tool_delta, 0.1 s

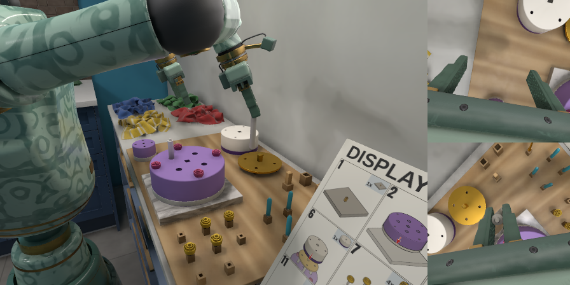R 97 200 640, 40 91 -4, -10 1 -99, 13. L -109 240 925, 31 94 14, 40 0 -92, 91. Base. Camera 431, 0 40 91, 100 1 0

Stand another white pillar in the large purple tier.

R452494470500499500487 L500500500 B500500500
